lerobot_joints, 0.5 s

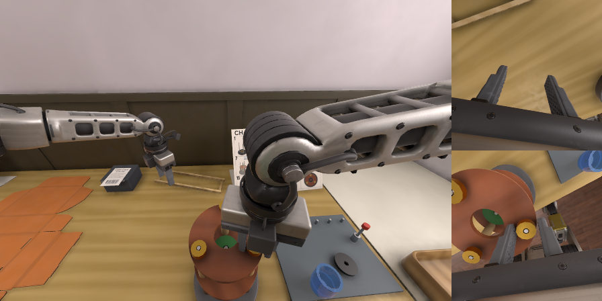R joints 112 16 -96 123 -72 79 -74, 269 -4 254, 1 0 -100, -2 -100 0, 34. L joints 105 54 -119 90 -81 74 2, 480 320 161, 0 0 -100, -50 -87 0, 58. Torso joints 451. Base. Camera 127 19 544, 82 18 -54, 21 -98 0
{"right_j1.pos": 111.8, "right_j2.pos": 15.5, "right_j3.pos": -95.6, "right_j4.pos": 123.3, "right_j5.pos": -72.5, "right_j6.pos": 79.4, "right_j7.pos": -73.5, "right_grip.pos": 31, "left_j1.pos": 105.4, "left_j2.pos": 54.3, "left_j3.pos": -118.5, "left_j4.pos": 90.3, "left_j5.pos": -80.8, "left_j6.pos": 73.9, "left_j7.pos": 2.5, "left_grip.pos": 52, "t1.pos": 450.8, "forward.pos": 0.0, "left.pos": 0.0, "turn_left.pos": 0.0}

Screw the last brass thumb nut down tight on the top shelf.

{"right_j1.pos": 106.7, "right_j2.pos": 15.5, "right_j3.pos": -91.5, "right_j4.pos": 123.1, "right_j5.pos": -75.1, "right_j6.pos": 84.4, "right_j7.pos": -131.6, "right_grip.pos": 31, "left_j1.pos": 105.4, "left_j2.pos": 54.3, "left_j3.pos": -118.5, "left_j4.pos": 90.3, "left_j5.pos": -80.8, "left_j6.pos": 73.9, "left_j7.pos": 2.5, "left_grip.pos": 52, "t1.pos": 450.8, "forward.pos": 0.1, "left.pos": 0.0, "turn_left.pos": 0.0}
